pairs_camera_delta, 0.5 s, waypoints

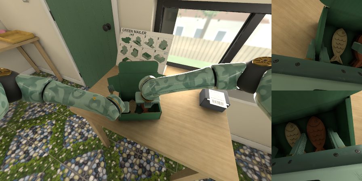R 53 74 581, -1 41 91, 100 -2 3, 59. L -89 93 565, -3 16 99, 100 -3 3, 9. Base. Head 0 46. Camera 506, 0 -70 -72

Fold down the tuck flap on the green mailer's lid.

R: position x=+38 y=-64 z=-94 rotation rx=-12.2 ry=-3.9 rz=+24.0 | L: position x=+0 y=+1 z=+1 rotation rx=-0.1 ry=+0.0 rz=+0.0 grip=-9 | base forward=+0 left=+0 turn_left=+0.0 | head pan=-0.1 tilt=+0.1
